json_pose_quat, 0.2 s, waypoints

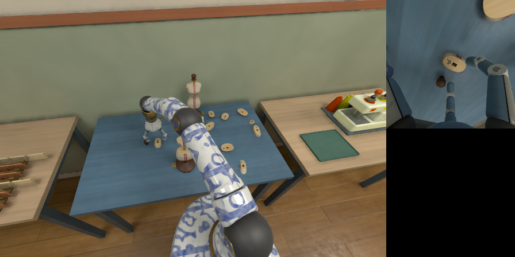R 631 261 51, 0 1 -100, -100 2 0, 114, tips 0 -111 127, 36 21 146, -36 21 147. Base. Camera 17 139 803, 65 -10 -76, -15 -99 0
{"arm": {"position": [0.631, 0.261, 0.051], "rotation": [0.001, -0.700, 0.714, 0.003], "gripper": 0.114, "thumb": [0.000, -0.111, 0.127], "index": [0.036, 0.021, 0.146], "middle": [-0.036, 0.021, 0.147]}, "base": [0.000, 0.000, 0.000]}

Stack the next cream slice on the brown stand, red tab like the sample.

{"arm": {"position": [0.632, 0.260, 0.019], "rotation": [0.001, -0.704, 0.711, 0.003], "gripper": 0.113, "index": [0.036, 0.020, 0.146]}}
